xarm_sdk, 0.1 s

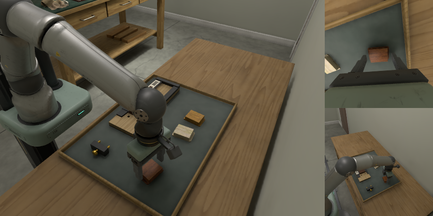R 605 -30 41, 0 0 -100, -20 -98 0, 73. Camera 815 -337 578, -38 66 -65, 85 52 3
arm.set_servo_cartesian([604.5, -30.3, 41.2, -179.8, 0.0, -11.7])
arm.set_gripper_position(564)

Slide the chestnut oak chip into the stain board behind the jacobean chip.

arm.set_servo_cartesian([605.3, -29.7, 31.2, -179.7, -0.2, -11.7])
arm.set_gripper_position(255)
